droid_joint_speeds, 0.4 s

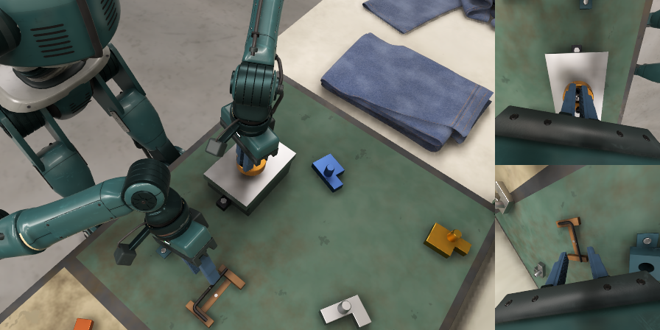R joints 55 29 -47 98 -142 95 134, 580 -164 50, 50 0 -87, -87 0 -50, 36. L joints 110 13 -113 79 113 -77 134, 507 37 93, 1 0 -100, -96 27 -1, 9. Torso joints 334. Base. Camera 739 -323 746, -29 46 -84, 78 62 7

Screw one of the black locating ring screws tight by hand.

[0.00, 0.00, 0.00, 0.00, 0.00, 0.00, 0.00, 0.67, -0.11, 0.03, 0.18, -0.02, -0.14, -0.12, -2.19, 1.00, 0.000, 0.000, 0.000, 0.000]
